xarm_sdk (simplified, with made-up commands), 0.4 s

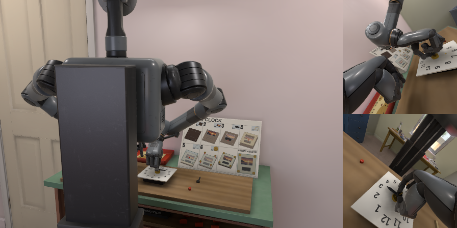R 400 -59 884, -8 -1 -100, -99 14 8, 2, tips 17 32 107, 25 56 109, 6 45 63, -14 43 56. L 517 41 914, 13 -40 -91, -28 86 -43, 0, tips 23 -44 81, 24 -48 124, 6 -44 75, -13 -40 66. Base. Camera -789 -277 1406, 97 12 -21, 13 -99 1
right.set_servo_cartesian([400.1, -58.7, 883.7, 175.5, -1.2, -98.0])
right.set_gripper_position(18)
right.move_thumb(16.6, 31.9, 107.0)
right.move_index(24.8, 56.0, 109.0)
right.move_middle(5.6, 44.8, 63.2)
right.move_ring(-13.6, 43.1, 55.9)
left.set_servo_cartesian([516.7, 41.0, 913.7, -154.8, 0.1, -161.8])
left.set_gripper_position(0)
left.move_thumb(23.5, -44.2, 80.6)
left.move_index(23.6, -48.1, 124.2)
left.move_middle(5.6, -43.9, 74.8)
left.move_ring(-13.1, -40.3, 66.5)
base.move(0.0, 0.0, 0.0)

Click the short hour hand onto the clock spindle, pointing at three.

right.set_servo_cartesian([400.1, -58.8, 881.1, 175.5, -1.3, -98.0])
right.set_gripper_position(0)
right.move_thumb(18.5, 40.7, 103.7)
right.move_index(23.8, 46.8, 103.5)
right.move_middle(5.6, 44.8, 63.1)
right.move_ring(-13.4, 42.6, 56.3)
left.set_servo_cartesian([516.4, 41.0, 913.9, -154.8, 0.1, -161.8])
left.move_thumb(23.5, -44.0, 80.9)
left.move_index(23.5, -46.8, 123.9)
left.move_middle(5.6, -43.9, 74.7)
left.move_ring(-13.0, -40.3, 66.4)
